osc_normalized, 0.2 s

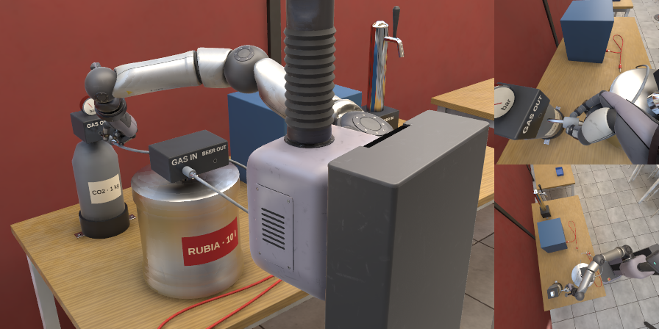R 677 -67 296, 73 12 -67, -31 -81 -49, 3, tips 8 29 103, 14 52 105, 6 38 53, -9 36 47. Base. Camera -391 568 749, 64 -65 -41, -72 -69 -4

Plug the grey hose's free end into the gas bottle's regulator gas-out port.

[0.012, -0.005, 0.000, 0.000, 0.003, -0.022, 1.00, 0.000, 0.000, 0.000, 0.000, 0.000, 0.000, 0.000, 0.000, 0.000, 0.000, 0.000, 0.000, 0.000, 0.000, 0.000]
